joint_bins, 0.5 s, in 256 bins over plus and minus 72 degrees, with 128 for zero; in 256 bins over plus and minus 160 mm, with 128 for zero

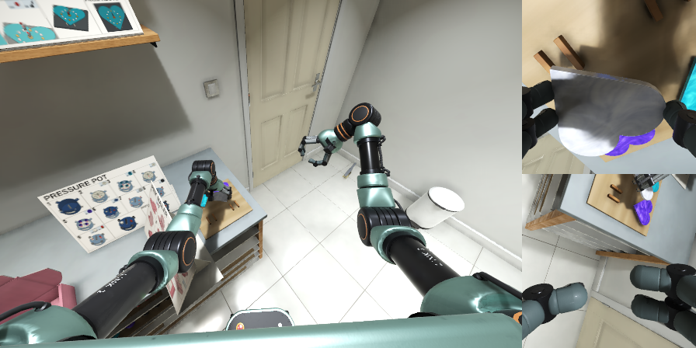R joints 44 14 77 52 -109 -48, 624 -204 1154, 12 60 -79, 44 68 58, 28, tips 0 -23 130, 12 22 131, -12 23 131. L joints 37 -5 52 -1 -80 -90, 639 176 904, 15 -6 -99, 6 100 -5, 79, tips 0 50 145, 12 -46 147, -12 -46 147. Torso joints 860. Base. Head -3 48. Camera 134 -5 1620, 67 -3 -75, -5 -100 0

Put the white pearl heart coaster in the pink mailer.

128 128 128 128 128 128 57 128 128 128 128 128 128 128 128 128 133 148 140 156 120 129 130 128 128 128 128 128 128 128 128 128 128 128 128 128 128 128
